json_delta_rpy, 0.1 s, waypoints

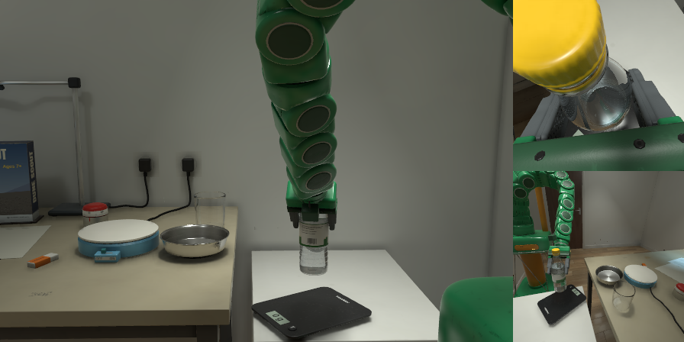R 591 278 74, 70 -16 -70, -22 -98 0, 65. Camera -393 418 344, 99 -2 -16, -2 -100 0

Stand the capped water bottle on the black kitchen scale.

{"arm": {"position": {"x": 2.0, "y": -4.8, "z": -13.8}, "rotation": {"roll": -0.1, "pitch": 0.0, "yaw": 0.7}, "grip": 0.60}}
